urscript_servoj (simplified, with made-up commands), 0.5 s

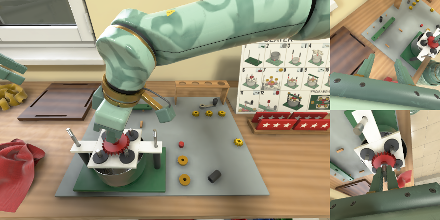R joints 132 4 -105 100 -81 63 -11, 416 118 1005, 4 35 -94, -99 12 1, 11. L joints 98 70 -58 89 146 -108 -3, 540 366 1089, 30 -53 -79, -87 -48 0, 50. Torso joints 239. Base. Head 0 42. Camera 193 0 1279, 74 0 -67, 0 -100 0
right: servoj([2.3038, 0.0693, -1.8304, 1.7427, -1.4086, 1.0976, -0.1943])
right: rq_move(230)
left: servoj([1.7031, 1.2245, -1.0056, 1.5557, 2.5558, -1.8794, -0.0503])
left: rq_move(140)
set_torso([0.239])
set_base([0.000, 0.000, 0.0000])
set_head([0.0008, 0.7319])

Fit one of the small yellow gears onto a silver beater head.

right: servoj([2.3131, 0.0804, -1.8232, 1.7474, -1.4015, 1.1096, -0.2037])
right: rq_move(200)
